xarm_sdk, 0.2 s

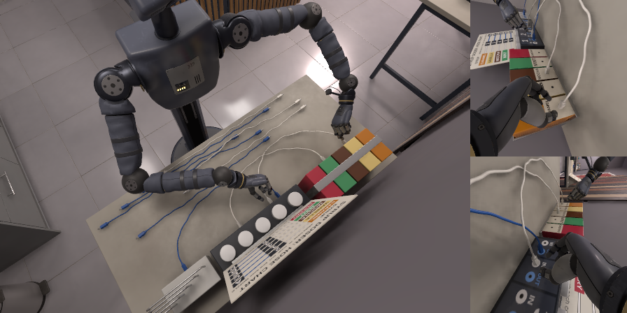R 571 61 952, 74 11 -67, -14 99 1, 13, tips 16 28 124, 15 66 126, 7 44 69, -10 41 62, -22 40 55. L 527 517 951, 69 17 -70, -22 98 2, 13, tips 15 -27 124, 16 -67 126, 7 -43 72, -10 -40 63, -21 -39 57. Base. Camera 718 -151 1937, -34 18 -92, 52 85 -2
right.set_servo_cartesian([571.1, 61.2, 951.8, 179.1, 48.0, -172.8])
right.set_gripper_position(112)
right.move_thumb(15.8, 27.5, 124.0)
right.move_index(15.3, 66.4, 125.6)
right.move_middle(6.5, 43.9, 69.0)
right.move_ring(-9.8, 40.9, 62.0)
right.move_little(-22.2, 39.8, 55.2)
left.set_servo_cartesian([527.0, 517.2, 951.4, 178.2, 45.5, -168.7])
left.set_gripper_position(112)
left.move_thumb(15.5, -27.4, 124.3)
left.move_index(15.6, -66.8, 125.9)
left.move_middle(6.6, -43.3, 72.0)
left.move_ring(-9.6, -39.5, 63.5)
left.move_little(-21.3, -39.4, 57.4)
base.move(0.0, 0.0, 0.0)

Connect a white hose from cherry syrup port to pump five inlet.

right.set_servo_cartesian([556.5, 49.0, 965.6, 179.3, 49.1, -175.0])
right.move_thumb(15.6, 27.3, 124.0)
right.move_index(15.2, 65.8, 125.5)
right.move_middle(6.5, 44.1, 70.3)
right.move_ring(-9.8, 40.9, 64.0)
right.move_little(-21.3, 38.9, 57.6)
left.set_servo_cartesian([510.5, 514.8, 965.7, 177.2, 46.2, -159.9])
left.move_thumb(15.0, -27.2, 124.7)
left.move_index(16.0, -67.1, 125.9)
left.move_middle(6.6, -43.3, 73.8)
left.move_ring(-9.7, -39.9, 65.1)
left.move_little(-21.3, -39.4, 58.9)
base.move(0.2, 0.0, 0.0)
